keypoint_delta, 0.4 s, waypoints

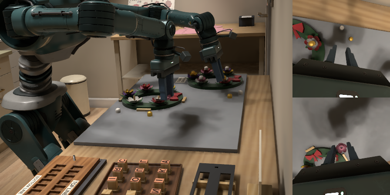R 41 373 1239, 1 100 0, -50 0 -86, 35. L 245 375 1419, 24 96 -10, -35 -1 -94, 29. Base. Camera 453, -2 29 96, 100 7 0

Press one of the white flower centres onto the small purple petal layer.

R431500560497500495499500505 L569513480504502511492502505 B500500500
